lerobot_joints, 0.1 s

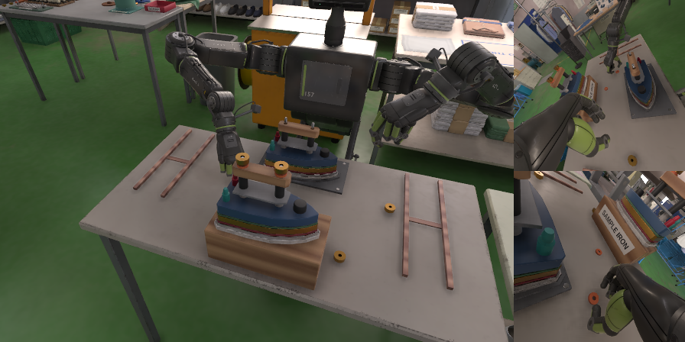R joints 114 56 -120 117 80 -41 28, 469 -173 17, 1 0 -100, 79 61 0, 20, tips 17 22 107, 17 72 108, 6 44 74, -10 40 66, -21 39 60. L joints 105 57 -71 93 118 -86 -20, 447 216 223, -4 -2 -100, -40 92 0, 29, tips 15 -25 124, 23 -68 125, 6 -69 126, -10 -40 66, -21 -39 59. Torso joints 236. Base. Camera 1165 142 667, -72 -26 -64, -34 94 0
{"right_j1.pos": 113.9, "right_j2.pos": 56.3, "right_j3.pos": -119.9, "right_j4.pos": 116.9, "right_j5.pos": 79.9, "right_j6.pos": -41.4, "right_j7.pos": 28.3, "right_grip.pos": 21, "right_thumb_x.pos": 17.0, "right_thumb_y.pos": 22.4, "right_thumb_z.pos": 106.6, "right_index_x.pos": 17.0, "right_index_y.pos": 71.5, "right_index_z.pos": 107.8, "right_middle_x.pos": 6.0, "right_middle_y.pos": 43.5, "right_middle_z.pos": 74.3, "right_ring_x.pos": -9.8, "right_ring_y.pos": 40.2, "right_ring_z.pos": 66.2, "right_little_x.pos": -21.5, "right_little_y.pos": 39.3, "right_little_z.pos": 59.7, "left_j1.pos": 104.6, "left_j2.pos": 56.6, "left_j3.pos": -71.4, "left_j4.pos": 93.4, "left_j5.pos": 118.2, "left_j6.pos": -86.4, "left_j7.pos": -20.2, "left_grip.pos": 30, "left_thumb_x.pos": 15.0, "left_thumb_y.pos": -25.0, "left_thumb_z.pos": 123.8, "left_index_x.pos": 23.5, "left_index_y.pos": -68.4, "left_index_z.pos": 125.0, "left_middle_x.pos": 6.5, "left_middle_y.pos": -69.3, "left_middle_z.pos": 125.5, "left_ring_x.pos": -9.7, "left_ring_y.pos": -40.4, "left_ring_z.pos": 65.8, "left_little_x.pos": -21.1, "left_little_y.pos": -39.1, "left_little_z.pos": 59.3, "t1.pos": 235.6, "forward.pos": 0.0, "left.pos": 0.0, "turn_left.pos": 0.0}

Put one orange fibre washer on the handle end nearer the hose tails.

{"right_j1.pos": 111.7, "right_j2.pos": 56.1, "right_j3.pos": -120.4, "right_j4.pos": 116.9, "right_j5.pos": 76.6, "right_j6.pos": -39.8, "right_j7.pos": 29.9, "right_grip.pos": 21, "right_thumb_x.pos": 17.2, "right_thumb_y.pos": 21.9, "right_thumb_z.pos": 106.1, "right_index_x.pos": 16.5, "right_index_y.pos": 70.7, "right_index_z.pos": 107.2, "right_middle_x.pos": 6.0, "right_middle_y.pos": 43.5, "right_middle_z.pos": 74.6, "right_ring_x.pos": -9.8, "right_ring_y.pos": 40.1, "right_ring_z.pos": 66.4, "right_little_x.pos": -21.3, "right_little_y.pos": 39.3, "right_little_z.pos": 60.0, "left_j1.pos": 104.5, "left_j2.pos": 56.6, "left_j3.pos": -71.4, "left_j4.pos": 93.5, "left_j5.pos": 118.2, "left_j6.pos": -86.3, "left_j7.pos": -20.2, "left_grip.pos": 30, "left_thumb_x.pos": 15.2, "left_thumb_y.pos": -24.7, "left_thumb_z.pos": 123.9, "left_index_x.pos": 23.5, "left_index_y.pos": -68.4, "left_index_z.pos": 125.0, "left_middle_x.pos": 6.5, "left_middle_y.pos": -69.2, "left_middle_z.pos": 125.6, "left_ring_x.pos": -9.8, "left_ring_y.pos": -40.4, "left_ring_z.pos": 65.9, "left_little_x.pos": -20.9, "left_little_y.pos": -39.7, "left_little_z.pos": 58.6, "t1.pos": 235.6, "forward.pos": -0.2, "left.pos": -0.2, "turn_left.pos": 0.0}
